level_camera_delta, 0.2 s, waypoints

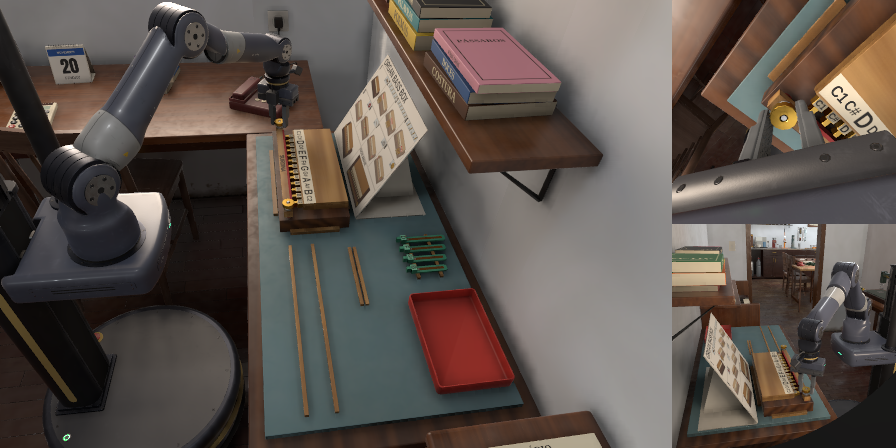R -142 732 1238, 0 100 -1, 93 0 -36, 29. Base. Camera 830, 3 68 73, 100 -4 0

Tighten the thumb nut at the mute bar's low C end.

R500500500500432500507 B500501500
